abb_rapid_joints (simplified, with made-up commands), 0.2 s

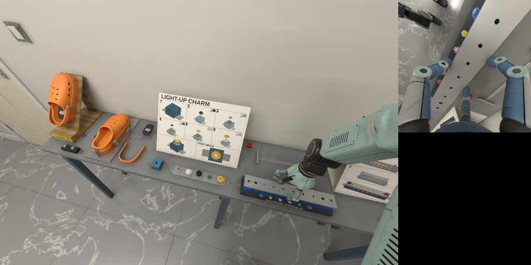R joints 7 28 118 3 28 -10, 402 -52 68, -2 1 -100, 100 1 -2, 77, tips 0 -36 150, 43 29 147, -43 29 147. Torso joints 282. Base. Camera 47 230 730, 63 17 -76, 26 -97 0
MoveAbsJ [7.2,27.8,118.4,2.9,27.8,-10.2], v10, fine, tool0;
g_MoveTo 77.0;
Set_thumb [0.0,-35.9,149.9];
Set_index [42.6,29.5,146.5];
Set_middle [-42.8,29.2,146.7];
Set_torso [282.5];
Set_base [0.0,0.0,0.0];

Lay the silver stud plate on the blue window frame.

MoveAbsJ [7.2,28.3,118.5,3.0,27.2,-10.3], v30, fine, tool0;
g_MoveTo 62.6;
Set_thumb [0.0,-24.0,147.4];
Set_index [41.7,22.5,146.5];
Set_middle [-41.9,22.2,146.6];
Set_base [0.0,-0.2,0.0];
